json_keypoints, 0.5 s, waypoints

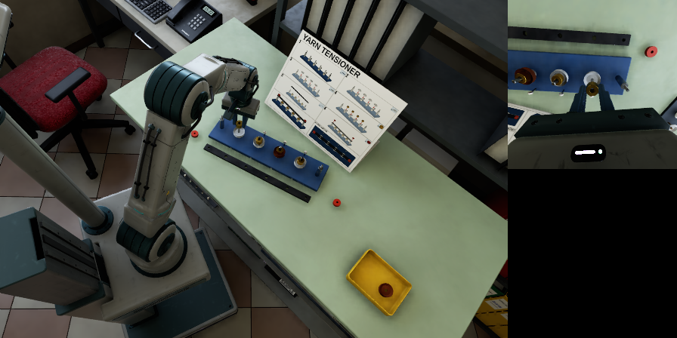R 440 284 101, 0 0 -100, -71 70 0, 22. Base. Camera 145 -299 1040, 25 38 -89, 90 -42 7
{"arm": {"points": [440.1, 284.4, 221.5, 455.1, 269.2, 101.5, 424.9, 299.1, 101.5]}, "base": [0.0, 0.0, 0.000]}

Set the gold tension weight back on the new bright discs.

{"arm": {"points": [441.0, 284.4, 211.2, 453.8, 271.2, 91.3, 428.1, 297.1, 91.2]}, "base": [-0.1, 0.0, 0.000]}
